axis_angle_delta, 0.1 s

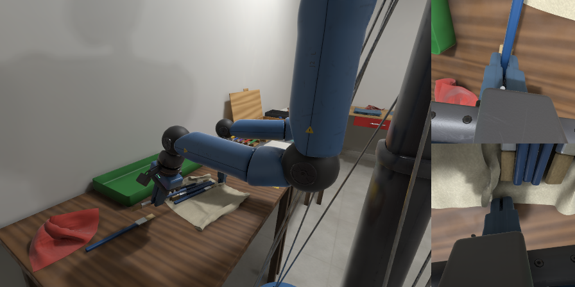R 412 -100 14, 1 -1 -100, 100 1 1, 2. L 453 214 68, 37 -1 -93, -92 16 -36, 8. Base. Camera -2 626 456, 50 -80 -32, -84 -54 4

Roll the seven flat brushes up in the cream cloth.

right position: 0.0 0.0 0.0; rotation: -0.53 0.85 0.06 0.1; gripper: 0.6
left position: -0.5 5.0 -0.9; rotation: -0.07 -0.98 0.18 5.6; gripper: 0.0
base: 0.0 0.0 0.0
